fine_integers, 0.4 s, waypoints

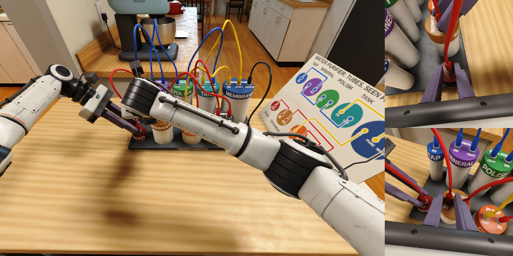R 622 127 139, 71 12 -69, 18 -98 1, 25. L 627 208 73, 1 -68 -74, -100 0 -2, 25. Base. Head 0 43. Camera 153 0 508, 73 0 -68, 0 -100 0
62157,12700,13935,-28219,-2594,-12015,2453,62653,20812,7319,17855,-17991,7173,2467,0,0,0,8,7511

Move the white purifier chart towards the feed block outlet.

61609,12655,14138,-28242,-2685,-11983,2454,62652,21071,7468,17881,-18031,7119,2465,1,-2,1,12,7511
